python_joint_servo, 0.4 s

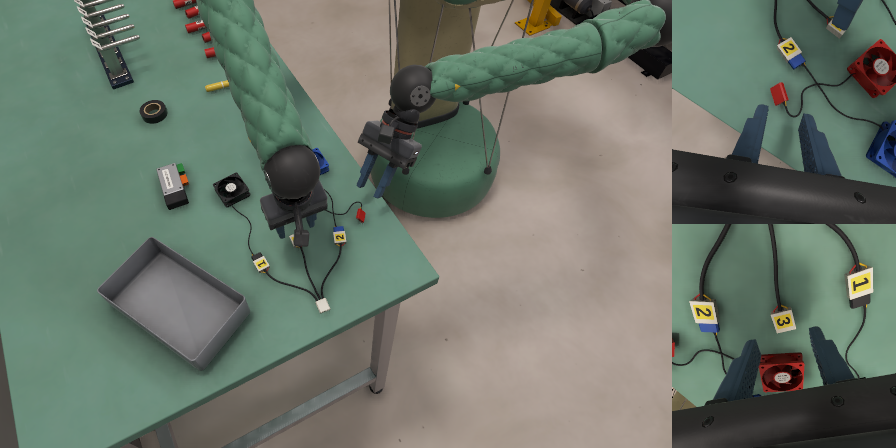R joints -39 118 9 91 114 -67 1, 679 -718 903, -16 -2 -99, 10 -100 1, 51. L joints 84 -15 -95 80 59 -58 46, 643 -548 911, 31 -50 -81, -85 -53 0, 33. Torso joints 637. Camera 1214 -787 1720, -53 15 -84, 31 95 -3
right.servo_j([-0.686, 2.068, 0.161, 1.582, 1.992, -1.176, 0.012])
right.gripper.move(0.051)
left.servo_j([1.460, -0.270, -1.655, 1.390, 1.025, -1.015, 0.800])
left.gripper.move(0.033)
torso.move(0.637)

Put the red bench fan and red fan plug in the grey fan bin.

right.servo_j([-0.410, 1.917, -0.001, 1.751, 1.804, -1.089, 0.181])
right.gripper.move(0.078)
left.servo_j([1.507, -0.184, -1.632, 1.517, 1.054, -1.050, 0.825])
